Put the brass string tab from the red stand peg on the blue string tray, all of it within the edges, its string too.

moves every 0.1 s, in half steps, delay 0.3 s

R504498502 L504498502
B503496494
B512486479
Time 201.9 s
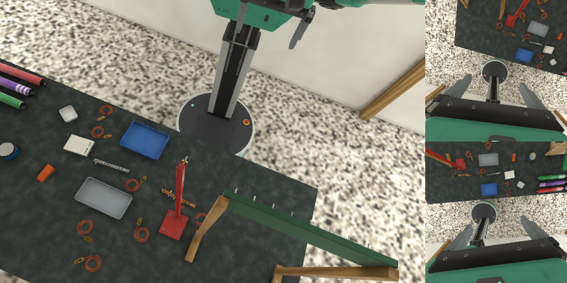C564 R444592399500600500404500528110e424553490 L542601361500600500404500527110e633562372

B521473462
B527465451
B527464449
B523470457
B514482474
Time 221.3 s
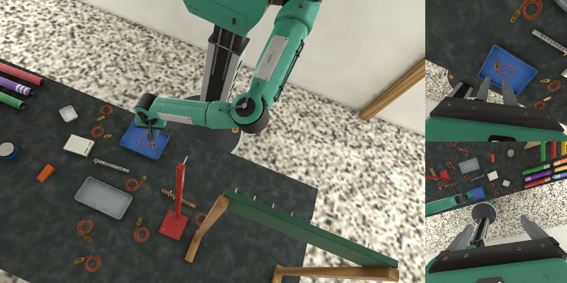C564 R408593414501600500411500545110e405553507 L469754376500600503400500502028e549658349

hold
hold
hold
hold
hold
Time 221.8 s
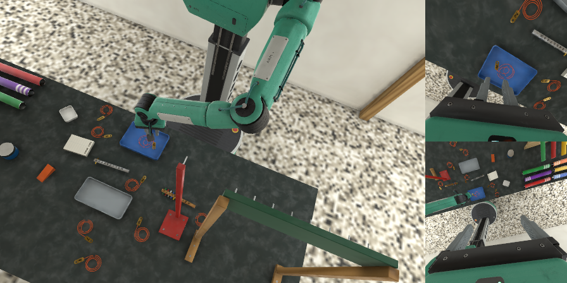C564 R408593414501600500411500545110e405553507 L469754376500600503400500502028e549658349

hold
hold
hold
hold
hold
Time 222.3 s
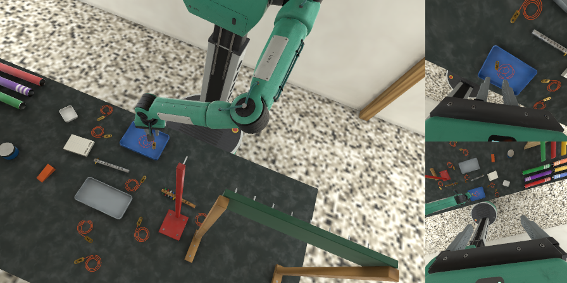C564 R408593414501600500411500545110e405553507 L469754376500600503400500502028e549658349

done
